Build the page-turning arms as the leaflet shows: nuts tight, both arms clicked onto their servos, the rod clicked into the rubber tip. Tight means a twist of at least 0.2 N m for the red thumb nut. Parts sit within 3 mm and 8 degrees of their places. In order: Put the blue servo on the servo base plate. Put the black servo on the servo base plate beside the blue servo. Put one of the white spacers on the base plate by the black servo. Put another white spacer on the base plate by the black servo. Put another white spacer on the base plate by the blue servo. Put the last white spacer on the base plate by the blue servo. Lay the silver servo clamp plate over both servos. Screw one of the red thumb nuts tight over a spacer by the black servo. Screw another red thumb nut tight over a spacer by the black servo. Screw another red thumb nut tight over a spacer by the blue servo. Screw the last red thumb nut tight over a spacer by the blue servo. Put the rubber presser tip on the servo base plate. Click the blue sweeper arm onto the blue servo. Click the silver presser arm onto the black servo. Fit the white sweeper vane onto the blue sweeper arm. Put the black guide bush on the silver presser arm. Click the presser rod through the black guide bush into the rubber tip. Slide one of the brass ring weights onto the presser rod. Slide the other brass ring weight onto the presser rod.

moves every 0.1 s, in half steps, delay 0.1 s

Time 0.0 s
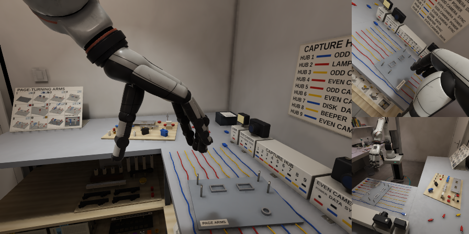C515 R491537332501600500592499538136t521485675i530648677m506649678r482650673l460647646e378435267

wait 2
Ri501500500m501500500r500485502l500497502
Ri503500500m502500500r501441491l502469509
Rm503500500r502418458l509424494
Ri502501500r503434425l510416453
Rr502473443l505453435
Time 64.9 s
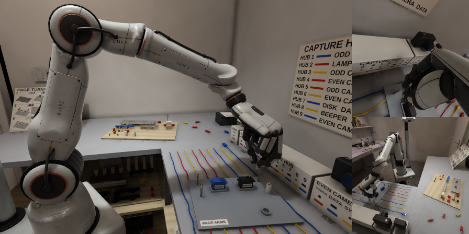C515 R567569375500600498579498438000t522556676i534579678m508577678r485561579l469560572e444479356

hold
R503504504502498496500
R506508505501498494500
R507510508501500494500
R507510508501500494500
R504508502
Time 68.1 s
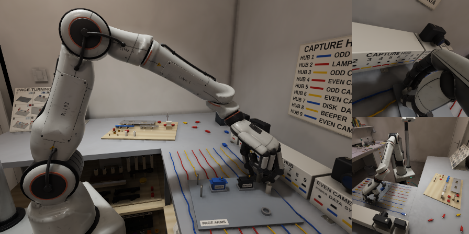C515 R569583376505600499579495439024t521544677i534589679m509589678r486557590l470555583e448480358

Rr500500503
Rr500500502
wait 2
R498476499t500501500i500499500m500499500
R497452501
R493438505
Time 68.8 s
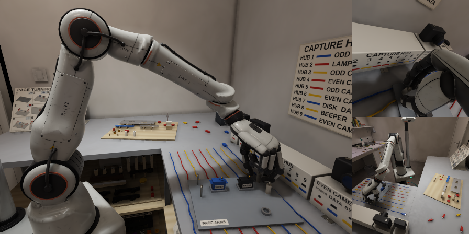C515 R569580376506600499579495439023t521544677i534588679m509589678r486557593l469555585e446479357

R483442511
R461452527500502500500
R438464542500504500500
R421480554499504502500
R415490560501504503500
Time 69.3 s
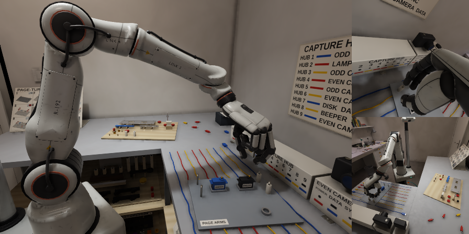C515 R559567384507600499578494437022t521545677i534588679m509588678r486557593l469555585e435477355

R414498562501504503500
R409500564500504504500
R409502564500504504500
R409502564500504504500
R412500563500504504500
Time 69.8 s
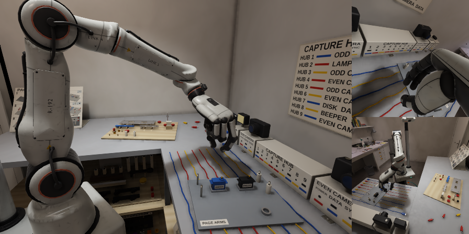C515 R535566401506600499575494434022t521545677i534588679m509588678r486557593l469555585e427475354

R412500563502506505500
R409502564
R412502563502504505500
R412502563502504505500
R412502563502504505500
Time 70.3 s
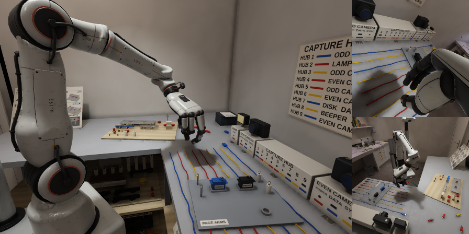C515 R513566416505600499572495431022t521545677i534588679m509588678r486557593l469555585e425475354

R412500563500504504500
R414500564500504504500
R412502563502504505500
R412502563502504505500
R411500564502504505500
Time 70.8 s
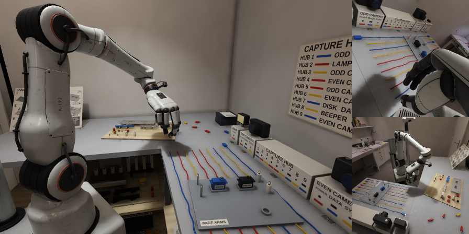C515 R488566434504600499569496428022t521545677i534588679m509588678r486557593l469555585e425476361

R412500563502504505500
R412500563503504504500
R412502563501504503500
R414502564500506504500
R414500564
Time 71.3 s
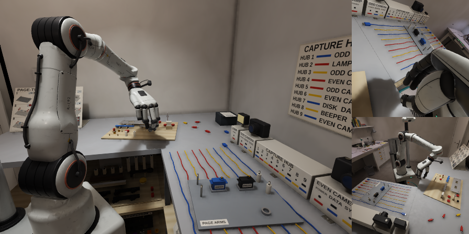C515 R461566453503600499566497425022t521545677i534588679m509588678r486557593l469555585e422480377

R412500563503504504500
R412502563503504504500
R417502561503504504500
R422504556503504504500
R426512552
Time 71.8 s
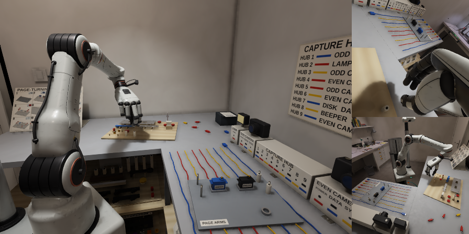C515 R439567468502600499563498422022t521545677i534588679m509588678r486557593l469555585e418486389

R436520546503502504500
R453530534
R468536522501502503500
R484524510
hold
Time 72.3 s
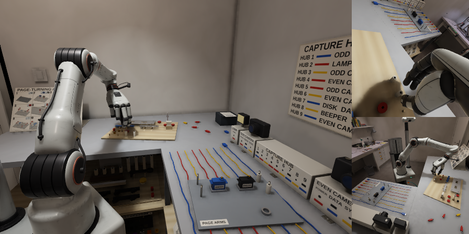C515 R424573479501600499561499420022t521545677i534588679m509588678r486557593l469555585e413494402

hold
hold
R501500498502500501500
hold
R505508498
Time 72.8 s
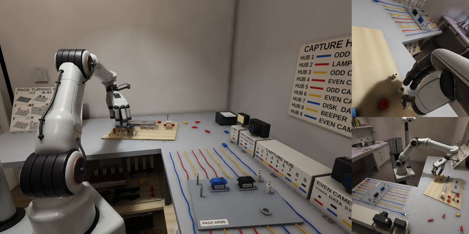C515 R423574480500600500561500420022t521545677i534588679m509588678r486557593l469555585e412494402

R513524496
R514536494
R506536496
R501526498
R499510497
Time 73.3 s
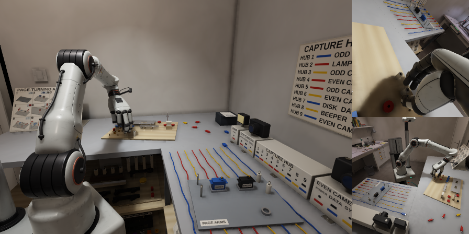C515 R425581480500600500561500420022t521545677i534588679m509588678r486557593l469555585e413494402

hold
hold
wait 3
R502498496
hold
hold
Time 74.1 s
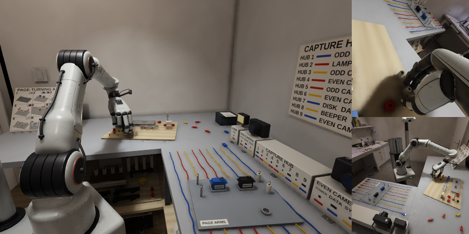C515 R425583479500600500561500420022t521545677i534588679m509588678r486557593l469555585e413494402

hold
Rt500506500i500493500m500495500
hold
Rt500506500i500493500m500494500
Rt500505500i500493500m500494500
R500498496t500505500i500493500m500494500
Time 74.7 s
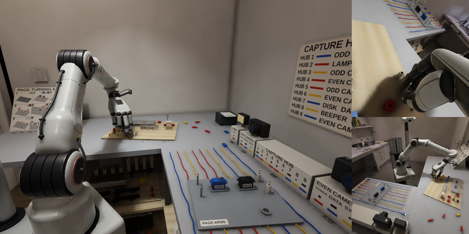C515 R425583479500600500561500420010t521551677i534581679m509583678r486557593l469555585e413494402

Rt500503500i500496499m500499500
Rt501505498i499497498m500498498l501500499
Rt501510496i499496498m499495497r500500496l501501496
Rt501511496i498495498m499494497
Rt501508498i499496499m500495498r500500496l501501496
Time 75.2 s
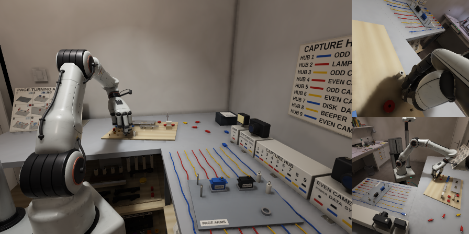C515 R425583479500600500561500420003t521554676i534576678m509580678r486557592l470555583e413494402

Rt501507498i499495498r500500496l501501496
Rr500501496
Rr500501496l500501497
Rr500501496l500501497
hold
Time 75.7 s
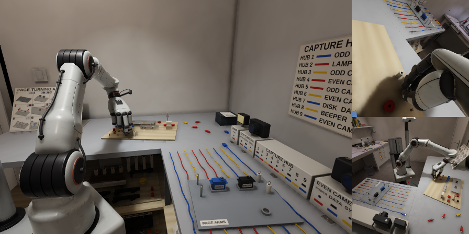C515 R425583479500600500561500420001t521555676i534576678m509579678r486558585l470557577e413494402

R501488498r500501496l500501497
R501470498
R503450495
R505436489500502500500r499502499l500501499
R516432477500506500500t501509497i498495498m499495498
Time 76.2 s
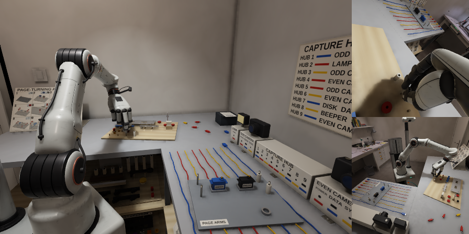C515 R426577479500600500561500420001t521555676i534576678m509579678r486559580l469559573e413493401

R531436457500510500500t501510497i498494498r499502499
R546452441498514499500t501511496m500494497
R555468427498518499500
R561484417498522499500
R565494412498522499500
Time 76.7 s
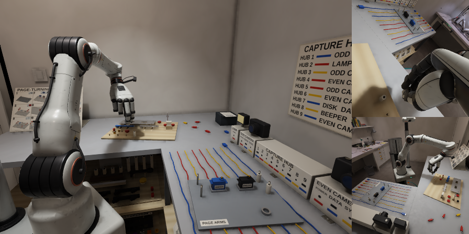C515 R435562467500600501552501415000t521556676i534575678m509579678r485561579l469560572e418485389

R566498410497522501500
R567500409496522500500
R566500410496522498500
R565500412496524498500
R566500410496522498500
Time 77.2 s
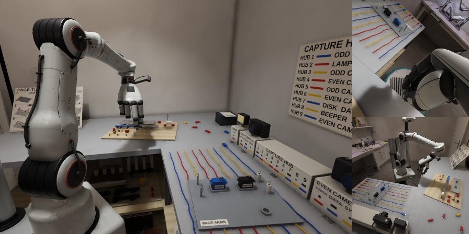C515 R453561444499600501534501406000t521556676i534575678m509579678r485561579l469560572e423478371

R567500409498522499500
R566500410498524499500
R568500411496522500500
R567502413496522500500
R566500410496522498500
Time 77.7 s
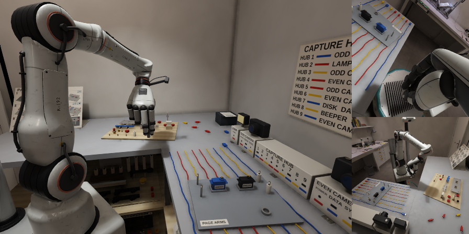C515 R471561420499600502513502401000t521556676i534575678m509579678r485561579l469560572e424475357

R566500410496522498500
R565500412496522498500
R567500413496522498500
R565500412496522498500
R565502412496522498500
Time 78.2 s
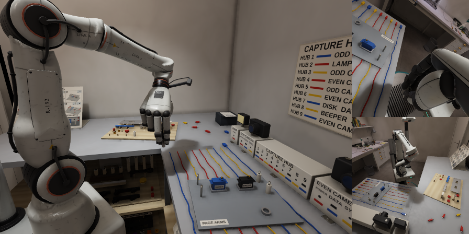C515 R490561396499600502493502400000t521556676i534575678m509579678r485561579l469560572e423475351

R567502413496522498500
R566502415496522498500
R563502416496522498500
R557508424496518498500
R551514432496516498500
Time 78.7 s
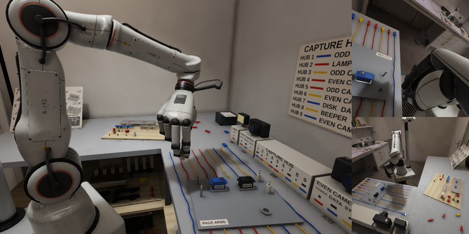C515 R507562373498600501472501404000t521556676i534575678m509579678r485561579l469560572e427475352

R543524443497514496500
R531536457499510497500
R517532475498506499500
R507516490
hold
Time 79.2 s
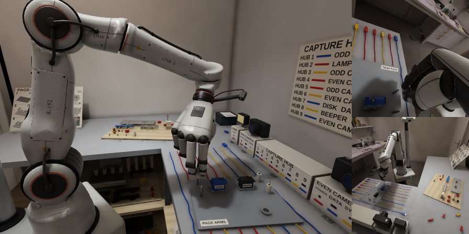C515 R518569360498600501462500408000t521556676i534575678m509579678r485561579l469560572e434476353

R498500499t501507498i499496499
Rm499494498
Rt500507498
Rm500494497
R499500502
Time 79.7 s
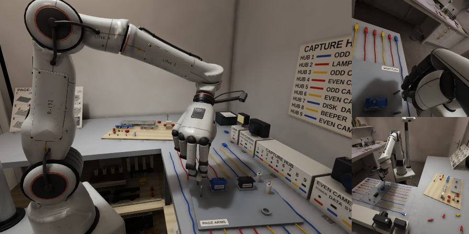C515 R518569360499600500462500408000t523556676i534574678m508579678r485561579l469560572e435476353

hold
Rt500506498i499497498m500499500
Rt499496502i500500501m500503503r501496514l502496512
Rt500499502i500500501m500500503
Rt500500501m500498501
